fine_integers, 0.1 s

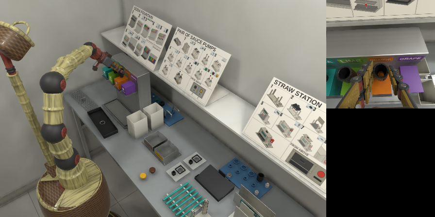R 589 329 395, 64 -1 -77, -1 -100 0, 34. Base. Camera -144 -1072 1398, 46 60 -65, 78 -62 -2
58922,32900,39539,29520,-219,10590,3385,0,0,0

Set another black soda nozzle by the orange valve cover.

59013,32669,39451,29524,-223,10605,2906,4,-21,-2
